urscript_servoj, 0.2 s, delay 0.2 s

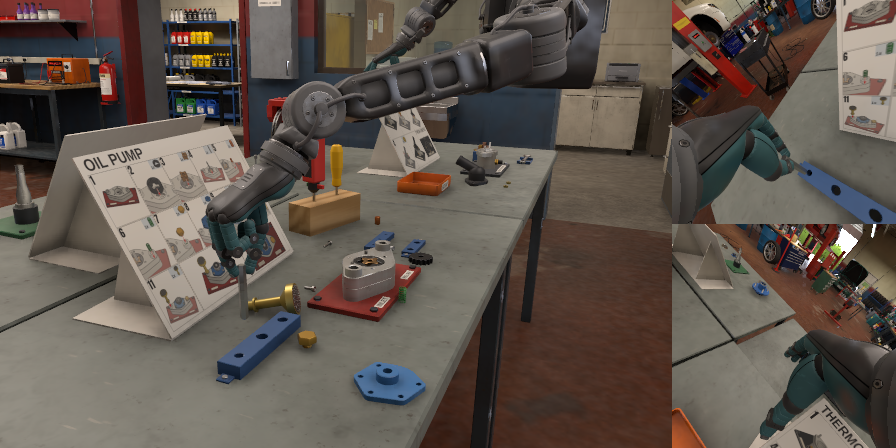R joints 14 146 -41 142 83 -8 47, 356 -418 309, 0 0 -100, 100 0 0, 96, tips 15 -12 123, 21 106 124, 4 106 125, -13 107 122. L joints 51 72 -61 51 75 -41 19, 541 758 145, -1 -1 -100, -81 -59 1, 0, tips 15 -35 124, 16 -55 125, 7 -44 63, -10 -42 56. Torso joints 441. Base. Camera 363 1449 417, 7 -95 -29, -100 -8 1
servoj([0.2483, 2.5527, -0.7097, 2.4734, 1.4497, -0.1367, 0.8127]) # right
rq_move(0) # right
set_thumb([0.015, -0.012, 0.123]) # right
set_index([0.021, 0.106, 0.124]) # right
set_middle([0.004, 0.106, 0.125]) # right
set_ring([-0.013, 0.107, 0.122]) # right
servoj([0.8882, 1.2533, -1.0609, 0.8966, 1.3042, -0.7231, 0.3356]) # left
rq_move(255) # left
set_thumb([0.015, -0.035, 0.124]) # left
set_index([0.016, -0.055, 0.125]) # left
set_middle([0.007, -0.044, 0.063]) # left
set_ring([-0.010, -0.042, 0.056]) # left
set_torso([0.441])
set_base([0.000, 0.000, 0.0000])

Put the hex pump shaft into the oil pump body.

servoj([0.2489, 2.5520, -0.7091, 2.4736, 1.4480, -0.1382, 0.8144]) # right
servoj([0.7751, 1.4452, -1.0265, 1.2306, 1.6242, -0.8296, -0.1222]) # left
set_thumb([0.018, -0.052, 0.118]) # left
set_index([0.019, -0.038, 0.118]) # left
set_middle([0.007, -0.045, 0.063]) # left
set_ring([-0.010, -0.043, 0.056]) # left
